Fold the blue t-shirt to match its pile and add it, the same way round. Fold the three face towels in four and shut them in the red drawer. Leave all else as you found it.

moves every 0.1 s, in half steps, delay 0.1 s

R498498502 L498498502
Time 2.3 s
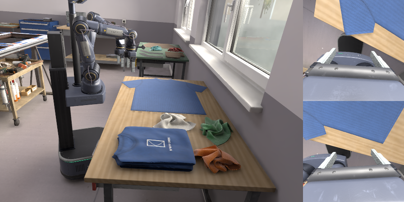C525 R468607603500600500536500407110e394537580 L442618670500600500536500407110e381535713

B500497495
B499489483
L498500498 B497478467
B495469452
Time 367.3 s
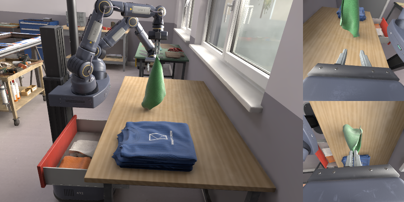C525 R511570564503598483600497498003e435510550 L506616627498550413400500502040e463529648

hold
hold
hold
hold
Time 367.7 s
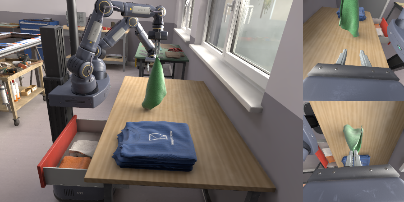C525 R511570564503598483600497498003e435510550 L506616627498550413400500502040e463529648

hold
hold
hold
hold
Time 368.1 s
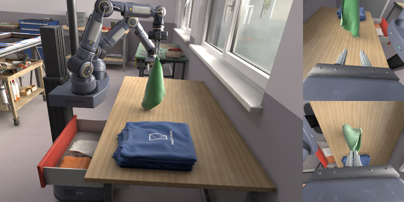C525 R511570564503598483600497498003e435510550 L506616627498550413400500502040e463529648

hold
hold
hold
hold
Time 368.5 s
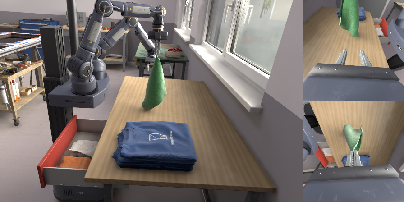C525 R511570564503598483600497498003e435510550 L506616627498550413400500502040e463529648

hold
hold
hold
hold
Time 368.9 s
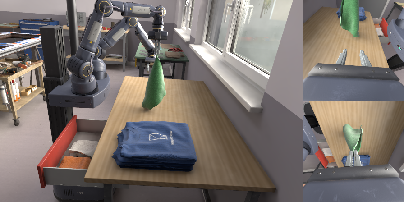C525 R511570564503598483600497498003e435510550 L506616627498550413400500502040e463529648

hold
hold
hold
hold
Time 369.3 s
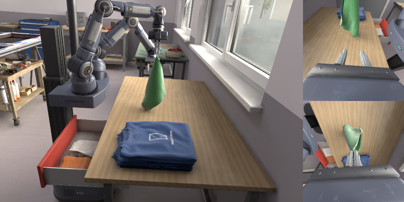C525 R511570564503598483600497498003e435510550 L506616627498550413400500502040e463529648

hold
hold
hold
hold
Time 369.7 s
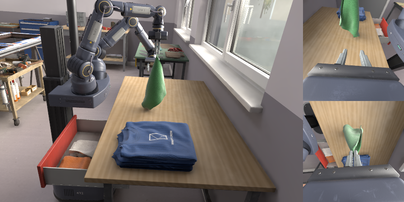C525 R511570564503598483600497498003e435510550 L506616627498550413400500502040e463529648

hold
hold
L507498483500498500500
L518498467
L530498448498496500500
